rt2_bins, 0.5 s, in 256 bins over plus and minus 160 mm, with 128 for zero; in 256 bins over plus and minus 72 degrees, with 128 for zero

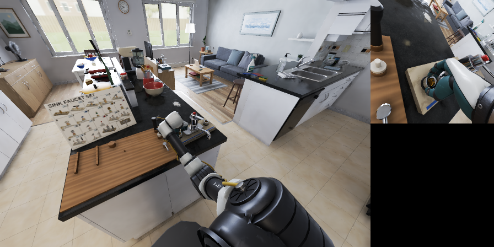R 530 -433 55, 0 1 -100, 54 -84 0, 29, tips 14 22 124, 25 65 125, 5 66 125, -10 41 57, -21 41 52. Base. Head -42 38. Camera 59 -61 624, 58 -52 -63, -67 -74 0

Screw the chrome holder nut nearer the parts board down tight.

0 127 128 128 128 128 34 219 129 128 128 128 127 128 128 128 128 128 129 127 128 129 127 128 128 128 128 128
